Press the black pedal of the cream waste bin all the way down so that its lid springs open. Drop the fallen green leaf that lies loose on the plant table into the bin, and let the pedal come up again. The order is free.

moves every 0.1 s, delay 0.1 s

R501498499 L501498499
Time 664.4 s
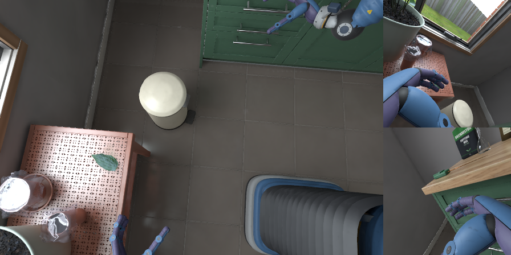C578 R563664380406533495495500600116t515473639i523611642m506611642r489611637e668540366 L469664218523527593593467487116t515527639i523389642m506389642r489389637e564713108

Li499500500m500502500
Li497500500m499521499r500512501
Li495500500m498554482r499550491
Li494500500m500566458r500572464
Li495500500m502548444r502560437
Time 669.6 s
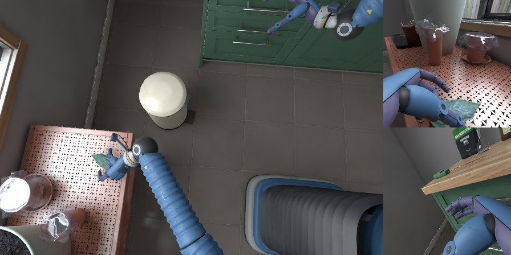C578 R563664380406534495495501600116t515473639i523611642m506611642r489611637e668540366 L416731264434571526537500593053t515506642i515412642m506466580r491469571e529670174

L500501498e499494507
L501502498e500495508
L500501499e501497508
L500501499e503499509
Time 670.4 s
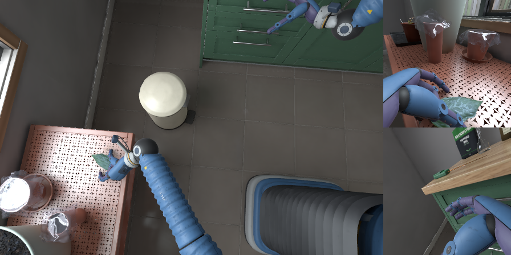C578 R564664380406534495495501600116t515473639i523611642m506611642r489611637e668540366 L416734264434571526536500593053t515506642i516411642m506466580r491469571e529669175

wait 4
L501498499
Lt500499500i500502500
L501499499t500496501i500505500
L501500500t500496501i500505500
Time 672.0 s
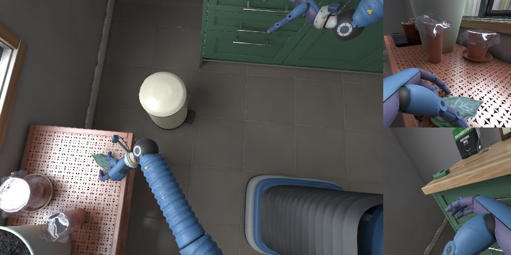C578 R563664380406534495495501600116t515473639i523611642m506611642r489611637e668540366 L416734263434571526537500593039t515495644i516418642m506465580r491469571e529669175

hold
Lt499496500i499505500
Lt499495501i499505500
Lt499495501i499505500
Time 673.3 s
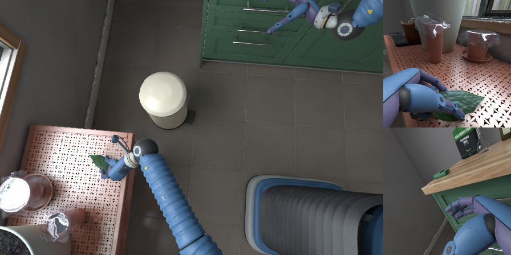C578 R564664380406533495495500600116t515473639i523611642m506611642r489611637e668540366 L416733264434571526537500593009t518476646i516439638m507463574r491468564e528669175

Lt498474497i502521493m500500496r500499497
Lt498473497i502522493m500500496r500499497
L500503500t497473497i503522493m500499496r500499497
Lt497472497r500499498
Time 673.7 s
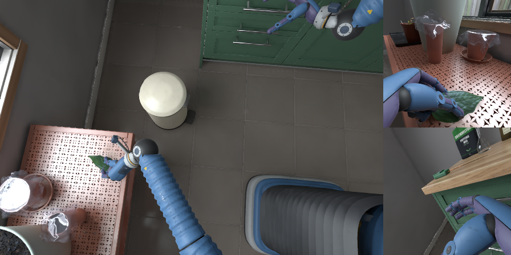C578 R563664380406533495495501600116t515473639i523611642m506611642r489611637e668540366 L416733263434571526537499593005t519473645i515443639m506462570r491466560e528669174

Lt497471496i503521492r499498498
Lm501501498
hold
Lt497470496i503521492
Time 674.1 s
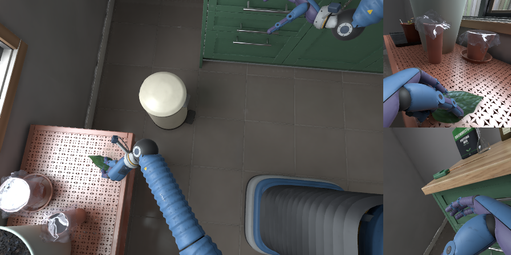C578 R564664380406533495495501600116t515473639i523611642m506611642r489611637e668540366 L416733263434571527537499593005t518472645i515445638m506461568r491465558e528669174

Re508508504
Re517513504
Re521515504 L501504501t499470496
Re520515504
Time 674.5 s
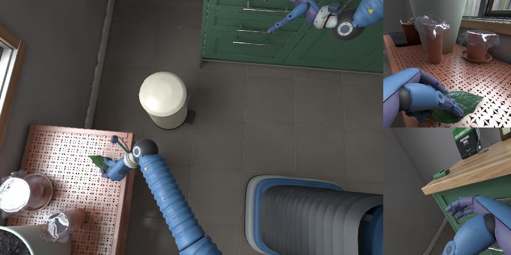C578 R564664380406533495495500600116t515473639i523611642m506611642r489611637e672542367 L416733263434571527537499593004t518472645i515445639m507461568r490464558e528669174

R500497499e520515503
Re519516503
Re518516503 Lt499470496i503522491m500502498
Re517516503
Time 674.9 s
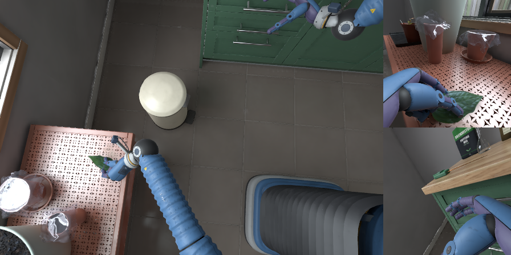C578 R563663380406533495495501600116t515473639i523611642m506611642r489611637e683549367 L416733263435571527537499593003t519471644i516446639m506462567r490464558e528669174

Re517516502
Re517516502
Re516517502
Re516517502
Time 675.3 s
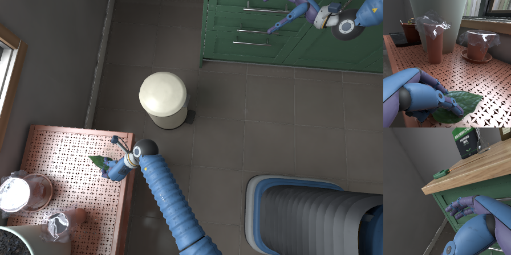C578 R564663380406533495495500600116t515473639i523611642m506611642r489611637e689553368 L416733263435571527537499593002t519471644i516447638m506462567r490464558e528669174

Re515517501 L500505501
Re515517501
R499500498t500502501i500498500m500498500r500498500e511516502
R495508495501501499500t500504502i500495500m500495500r500495500e493513509 L501502502501499500500
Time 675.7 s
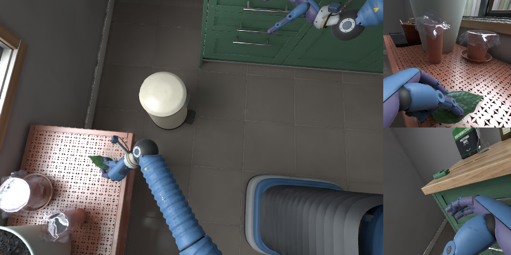C578 R564664380406533495495501600116t515473639i523611642m506611642r489611637e697559367 L416733263435571527537499593001t519471644i516447638m506462567r490464558e528669174

R491520491502502497500i500495500m500495500r500495500 L501501502502500499500
R485531487503502495500t500504502i500495500m500495500r500495500 L500500501501500499500t498470496i503521491
R481539484504503494500t500505501i500495500m500495500r500495500 L501498501
R480543483505504494500t500506501i500495500m500495500r500495500 L501496501
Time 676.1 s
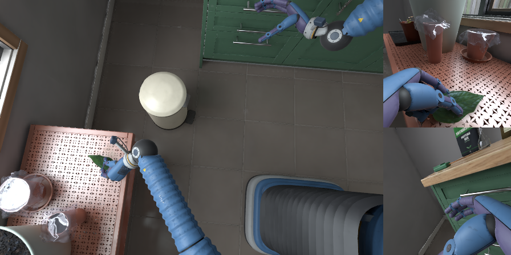C578 R559675376408539498497497600112t515478641i523604642m506605642r490605637e690566373 L416732264436571528537497593000t519470644i520449639m506462566r490464558e528669173

R479543483505504494500t500505501i500495500m500495500r500495500 L499495500t498469496
R479543482504504494500t500507500i500495500m500495500r500495500 L501489500
R479543482504503494500t500506503i500495500m500495500r500495500 L505482502500501501500t499469495
R480543482505503494500t500509499i500495500m500495500r500495500 L512474506500503500500
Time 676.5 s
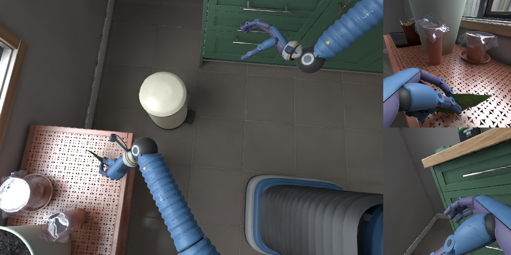C578 R548697369412548507503490599094t515488643i523596642m506597642r490597637e668591384 L417728265436571528538497593000t518464645i523452639m506463566r490464558e527668171

R480543482504504494500i500495500m500495500r500495500 L519468513500504500500t502483497i495512494e491487493
R480543482504504494500i500495500m500495500r500495500 L525470517500505500500e489482495
R481542483504504494500t499497499i500495500m500495500r500495500 L528476520500506500500t504480496i498515492e494488499
R486530488503503495500t499499499i500495500m500495500r500495500 L523485516500505500500t505476496i501517492e499497503
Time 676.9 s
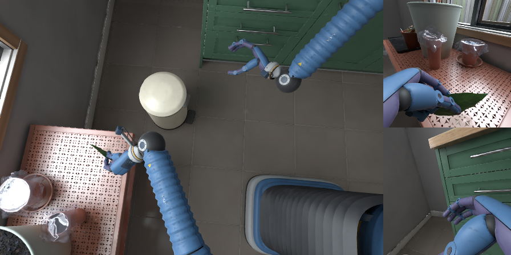C578 R541714363417554514506484599083t515493642i523591642m506591642r490592637e657608387 L425717271438571532543497590000t517465645i517451639m506463566r490464558e523664167

R492516493502502497500i500495500m500495500r500495500 L514492510t505474496i501518491
R495509495t501506499i500495500m500495500r500495500e485511500 L510494506500502500500t505476496i501518492
R496508495501500499500t500505501i500495500m500495500r500495500e482508499 L510494506500502500500t503487498i502511496r500499499
R494509495501501498500t500505501i500495500m500495500r500495500e480508499 L510495506500502500500t502494499i502507498
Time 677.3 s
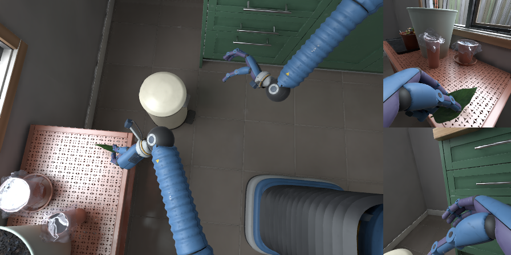C578 R537723360419556517508481598074t515494642i523583642m506584642r490584637e648620387 L432714276439571535547498588000t520462645i516451640m507463566r490464557e522663166

R494511494502501498500t500505501i500495500m500495500r500495500e478509499 L510495506500502500500t501493499i501508497
R494511495502501498500t500504501i500495500m500495500r500495500 L509495506500502500500t500492499
R496510496501501498500t500505501i500495500m500495500r500495500 L509495506500502500500r500500501
R492518492501501497500i500495500m500495500r500495500e473515496 L517491512501504500500
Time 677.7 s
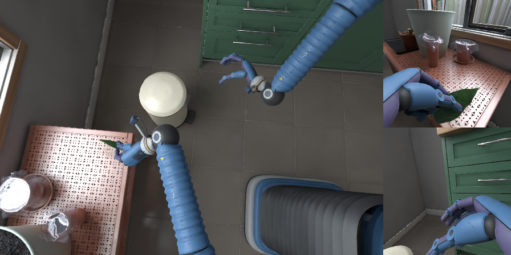C578 R535728358421558519509479597064t515499643i523578642m506578642r490579637e642622386 L435713279440571536550498587000t520463645i516451640m507463566r490464557e523663166

R485532487503503495500t500504500i500495500m500495500r500495500e454524492 L530487521501506500500
R479541483504503494500t500504500i500495500m500495500r500495500e442533486 L537486526500507500500
R479544482505504494500t500505500i500495500m500495500r500495500e443535483 L536485527500508500500
R479544482505504494500t500505501i500495500m500495500r500495500e444536479 L530489522500507500500t499489499i501510496
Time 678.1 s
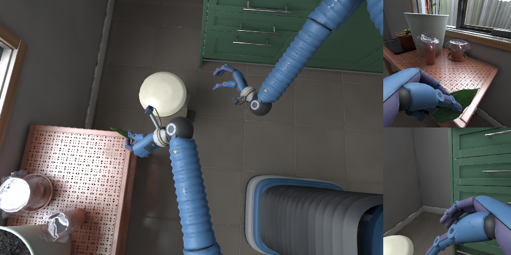C578 R528743353426563525510474596051t515506644i523571642m506572642r490572637e626631383 L448708288443571542557497582000t520463645i516451640m507463566r490464558e523663167

R479543482504504493500t500505500i500495500m500495500r500495500e447534476 L521490515500505500500t499491498i501509496
R479543482504504493500t500505500i500495500m500495500r500495500e450533473 L512493508
R479544482504504493500t500505500i500495500m500495500r500495500e452534470
R479543483504503494500t500505500i500495500m500495500r500495500e454533467 Lt500490499i502510496
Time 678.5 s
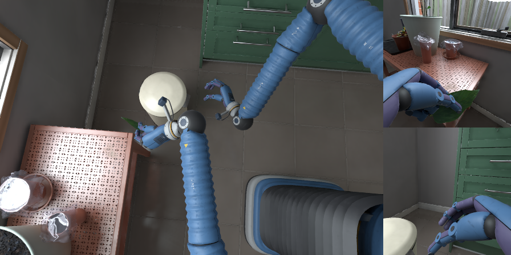C578 R519763346434567533513467594037t515513644i523565642m506565642r490566637e603646373 L456705294446571545562497578000t520463644i515451640m507463566r490464558e523663169

R480541484504503494500t500505500i500495500m500495500r500495500e457531466 L501499499
R484532487504503495500t500505500i500495500m500495500r500495500e465525470
R490522490502502496500t499505500i500495500m500495500r500495500e476518477 Lt498490499i501511496
R495510495501501498500t499505500i500495500m500495500r500495500
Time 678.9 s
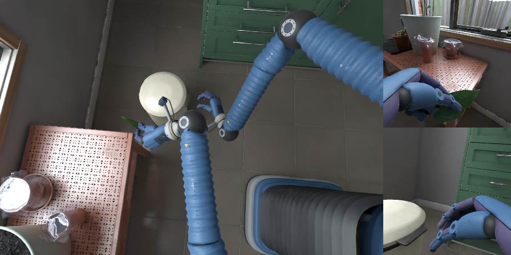C578 R512780341440570539514461591024t515520644i523558642m506559642r490559637e586658360 L456705295446571545562497578000t521463644i516451640m507463566r490464558e523663169

R499502498t500505500i500495500m500495500r500495500
Rt500505500i500495500m500495500r500495500
Rt500505500i500495500m500495500r500495500
Rt500505500i500495500m500495500r500495500
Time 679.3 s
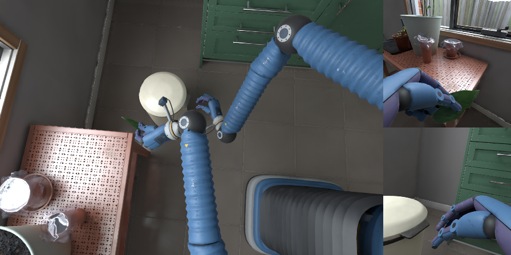C578 R511782340441570540514460591011t515526644i523552642m506552642r490553637e583660357 L456705294446571545562497578000t520463644i515451641m507463565r490464558e524663169

R500498499t500504500i500495500m500495500r500495500 Li502512495
R500497499t500504500i500496500m500495500r500495500
R501496499t500504500
Rt500503499
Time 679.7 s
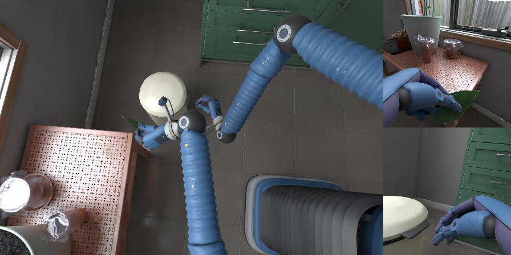C578 R510782340441571540514460591000t515531644i523546642m506546642r490546638e583660357 L456705294446571545562497578000t520463644i516452641m507463565r490464558e524663169

Rt500503499
Rt500503499
Rt500505500
Rt501508500i499495498m500498499
R501502499t501510499i499494497m500497498e497505498 L501502499e500503503
R502507499500500499500t500503500i499497499m500499499e497511498 L501508499e500510503
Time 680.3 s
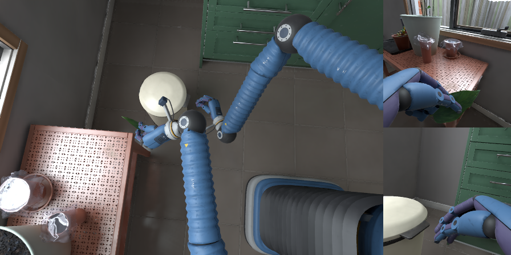C578 R511782340441571540514460591000t515536644i523546643m506545642r490545637e583660357 L456705295446571545562497578000t520463644i516452641m507463565r490464558e524663169

R502513499e498517500 L501514499i502512494e499518503
R501516500e499522501 L501517499e498523503
R501521500e498526501 L501522499e498527503
R501524500e497528499 L501525499500500500500e499530503
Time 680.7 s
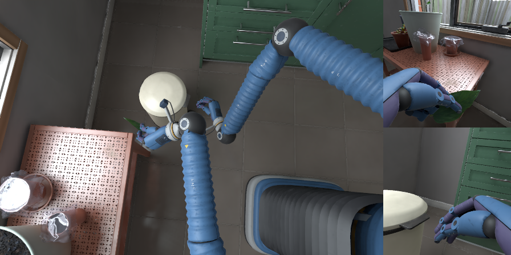C578 R512790340442571540514460591000t515535644i523545643m506545642r490545637e582668358 L456713294446571545562497578000t520464644i516452640m507463565r490464558e522672169

R501525499500500500500e496528499 L501525499e499530503
R502521499e497526500 L501521499e498529503
R502519499e497525501 L501519499e497527503
R501518500e497525501 L502519500e497527503
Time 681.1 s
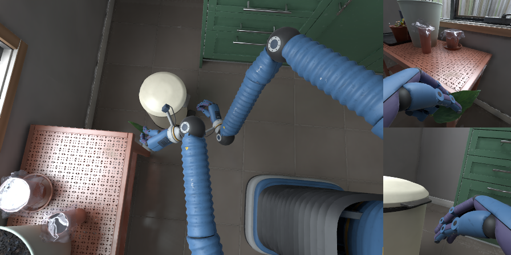C578 R512800340443572540514460591000t515535644i523545643m506545642r490545637e581677358 L456724294446572545562497578000t520464644i516452640m507463565r490464558e521682169

R500520500e497526501 L501520500500500500500e497528503
R501519500e497525502 L501519499e496528503
R500518500e497525502 L501519499e496528502
R501518500e498525502 L501518499t497489499e496528502
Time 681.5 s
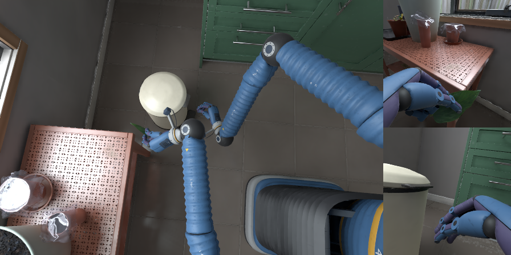C578 R512809340443572540514460591000t515535644i523545643m506545642r490545637e580687360 L456733294447572545562497578000t520464644i516452640m507463565r490464558e519694168

R500519499500500500500e497526502 L500519499e497529503
R500518499e497525502 L500518499e496528503
R501518500e496525502 L501519500e496529503
R500518500e496525502 L500518500e496529503
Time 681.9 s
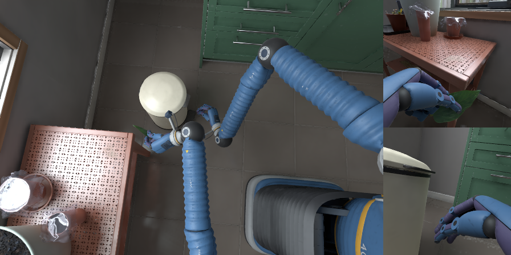C578 R513818340443572540514461591000t515535644i523545643m506545642r490545637e580697362 L457743294447572545562497578000t519464644i516452641m507463565r490464558e517706168

R500519500e496526502 L501519499e496530502
R500517500e497525503 L500517499e494527502
R500518500e497526503 L500518499e492524502
R499518500e496526502 L500517500e490520502
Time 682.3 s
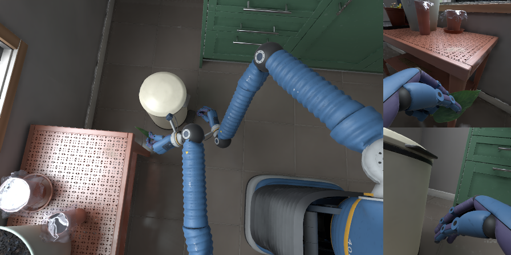C578 R513827340443572540514460591000t515535644i523545643m506545642r490545637e578706364 L457752294447572545562497578000t519464644i516452641m506463565r490464558e515718168

R499518500e495525502 L500517499e489518502
R499516500e495524502 L500516499e490520502
R499515500e496524503 L500514499e492524502
R498512500501500501500e497523504 L500510500e493525502
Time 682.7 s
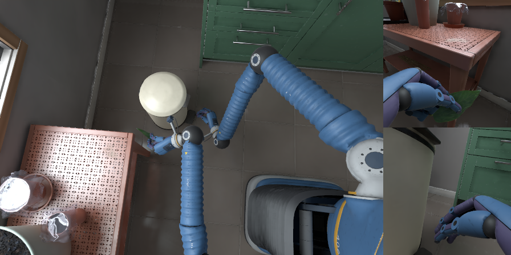C578 R512837340443572540514461591000t515535644i523545643m506545642r490545637e577718366 L456761294447572545562497578000t519464644i516452641m506463565r490464558e509728168

R497506500e498519505 L499505500e493521503
R497501499500500501500e498511503 L499500500500500501500e495512503
R498497500 L499496500
R499496500 L500496499
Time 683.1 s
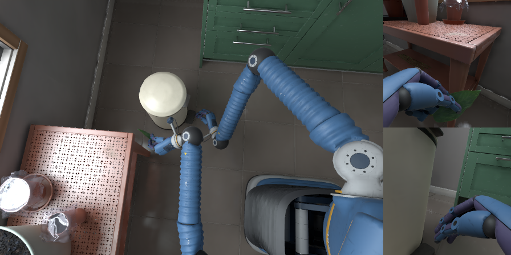C578 R511840340442571540514460591000t515535644i523545643m506545642r490545637e577722368 L456764294446572545562498578000t519464644i516451641m506463565r490464558e506734168

hold
L501503499
R501500500
R498501501
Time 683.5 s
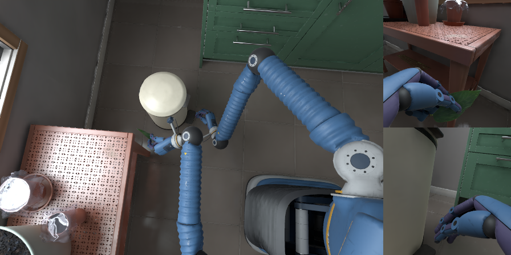C578 R511839340442571540514460591000t515535644i523545643m506545642r490545637e577722368 L456763294446571545562498578000t519464644i516452641m506463565r490464558e506733168

R492508503500500501500
R484518506500499501500
R477529509
R475533509
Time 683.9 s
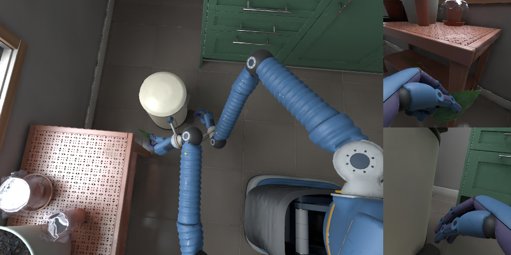C578 R505845342441570540514461591000t515535644i523545643m506545642r490545637e573726364 L456763294446571545562498578000t519464644i516451641m506463565r490464558e506733168

R482531507
R489526504
R495520501
R499515499
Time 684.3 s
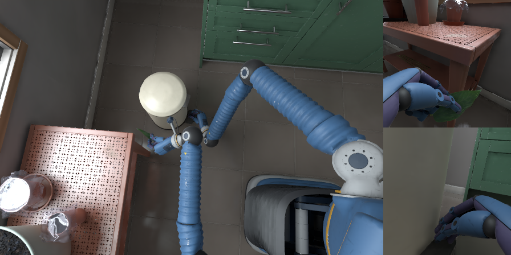C578 R498857345441570540514461591000t515535644i523545643m506545642r490545637e569733359 L456763294446571545562498578000t519464644i516451641m506463565r490464558e506733168

R501513499
R501517499
R501520500
R501519500
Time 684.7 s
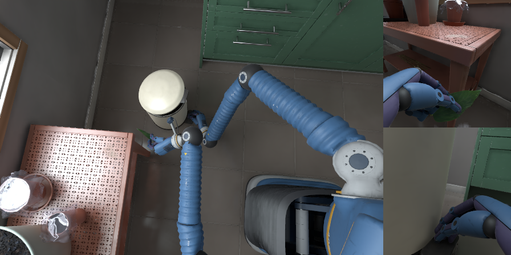C578 R498862344441570540514460591000t515535644i523545643m506545642r490547636e568736356 L456763294446571545562498578000t519464644i516451641m506463565r490464558e506733168

R502517500
R502514500
Rr499499501
hold
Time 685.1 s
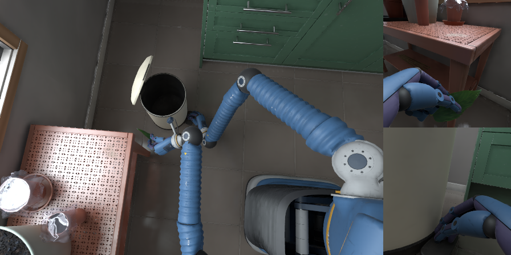C578 R498867344441570540514460590000t515535644i523545643m506545642r490547636e568739354 L456763294446571545562498578000t519464644i516451641m506463565r490464558e506734168

hold
R502507500
hold
L501498503500503501500
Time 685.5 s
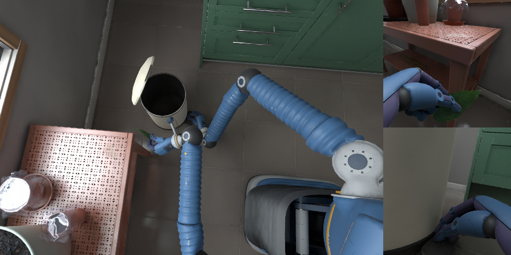C578 R498867344442570540514460590000t515535644i523545643m506545642r490547636e568740353 L456763294446571545562498578000t519464644i516451641m506463565r490464558e506734168

L502499508500507503500
L502500514499511504500
L503500518498515505500e496492499
L504500520498517505500t499488498i502514493e495490498
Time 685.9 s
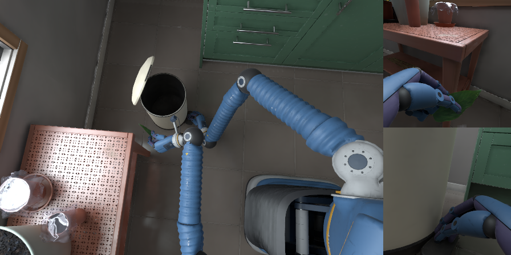C578 R498867344442571540514460590000t515535644i523545643m506545642r490547636e568740353 L457764299449570550571501570000t519464644i516451641m506463565r490464558e506733168

L503500521498517505500t499484498i502517491r500501500e495491498
L504501521498518505500t499481497i503520489
L504501521498518505500t500478497i505522488
L503499521498517506500t500475496i505524486
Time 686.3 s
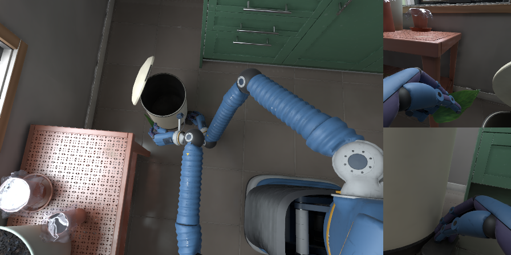C578 R498867344442571540514460590000t515535644i523545643m506545642r490548636e567740353 L459765309458568560586510550000t519463644i515452640m507463565r490464558e504729167

L503500522498517506500t500472494i505527484e497491502
L504501522498518505500t500473494e499497502
L503500522498518505500e504507502
L503501522498518505500e504507503
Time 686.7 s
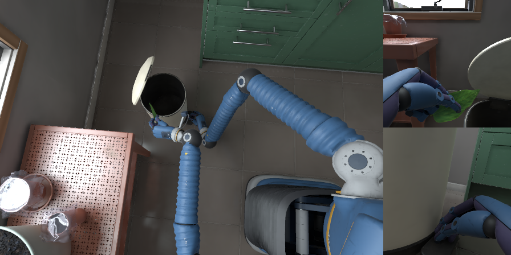C578 R498867344442571540514460590000t515535644i523545643m506545642r490547636e567739353 L460766319468568566595519526000t519462644i516452640m507463565r490464558e503726167

L503500522498518505500e500497505
L503501522498518505500e498492507
L504501522498517505500e501498508
L503501522498517505500e505505509
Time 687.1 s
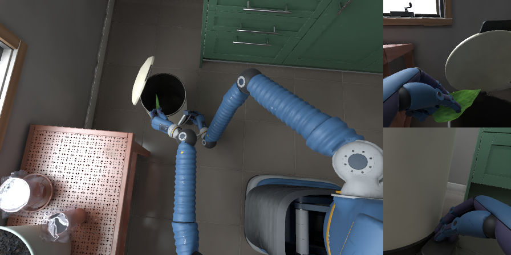C578 R498867344442571540514460590000t515535644i523545643m506545642r490547636e567739353 L462767329481569570596527500000t519462644i516452640m506463565r490464558e503725169

L503502523498517505500i504528483
L503503525499515505500
L504506527499514504500e508501522
L506513529499511503500e515512527
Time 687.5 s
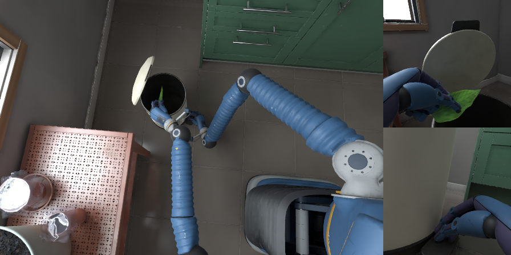C578 R498867344442571540514460590000t515535644i523545643m506545642r490547636e567739353 L464769340493570571591533477000t520462644i516452640m506463565r490464558e504724174

L505516529500508502500
L505514524500505502500
L503509516
L502505507t499475495i504527483
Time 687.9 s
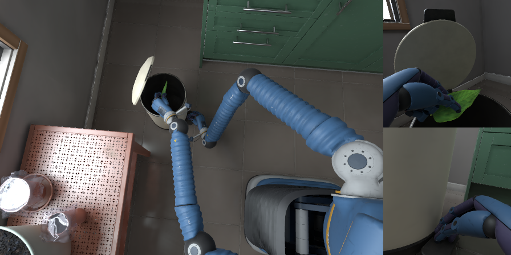C578 R498867344442571540514460590000t515535644i523545643m506545642r490548636e567739354 L466776351498571571587536467000t520462644i516452640m506463565r490464558e510727185

L501500502t498484498i503520489r500499499
Lt497491499i501513494
hold
Lt498491499i502511495
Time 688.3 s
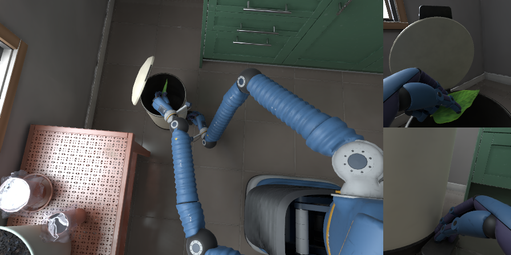C578 R498867344442571540514460590000t515535644i523545643m506545642r490547636e567739354 L467777352498570571587536467000t519463644i515452640m507463565r490464557e511728187

Lt499496500i501505498
Lt501500500i500500499
Li500499500
Lt500501500
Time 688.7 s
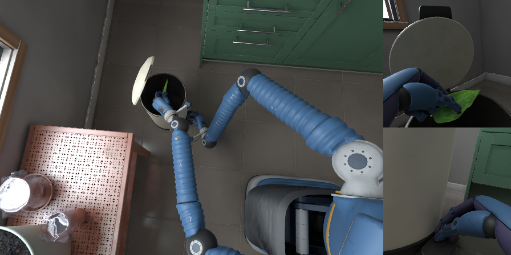C578 R498867344442570540514460590000t515535644i523545643m506545642r490547636e568739354 L467777352498570571587536467000t520464644i515450641m507463565r490463557e511729187

hold
Lt499503500i500499499
Lt498509501i500494500m500501502r500502503
Lt497513501i500488501m500502506r501504507
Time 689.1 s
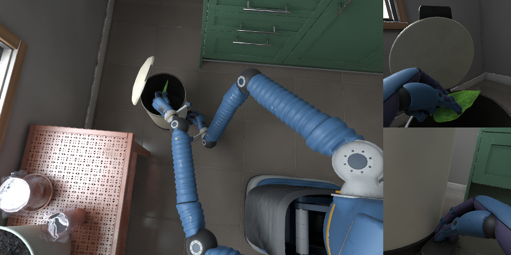C578 R498867344442571540514460590000t515535644i523545643m506545642r490547636e568739354 L467777352498570571587536467000t519468644i515448640m507464566r490464558e511729187

Lt496514500i500486501m500501505r501504509
Li500492501m500501509r501503508
Lr500501506
Lt498502500m500500505
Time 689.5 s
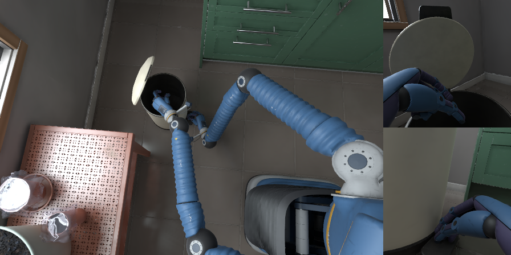C578 R498867344442571540514460590000t515535644i523545643m506545642r490547636e568739354 L467777352498570571587536467016t517481645i515435642m506466573r492469567e511729187

Lm500500503r500500502
Lt498500500
Lm501500503
hold
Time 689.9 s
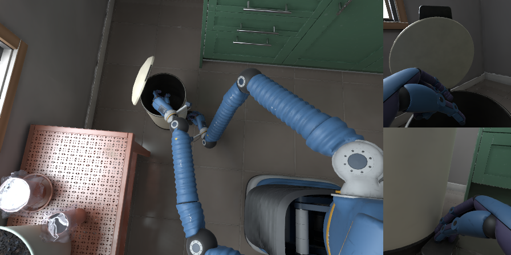C578 R498867344442571540514460590000t515535644i523545643m506545642r490547636e568739354 L467777352498570571587536467017t516482645i515435642m507466576r492469570e511729187

hold
Lm500500503
L500499499
L500500499
Lm500500503
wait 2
L504493492t498504499i500497500m500500503
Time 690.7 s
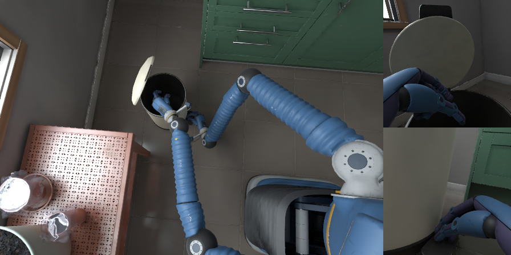C578 R498867344442571540514460590000t515535644i523545643m506545642r490547636e568739354 L466778352498570571587536467017t516482645i515435642m506465577r492469570e512729187

L509486483t498507499i500493500
L514481474t498510499i500490500e486497470
L518478467t499512499i501489500e484496463
L520479462t499512498i500490500m501500502e485498459
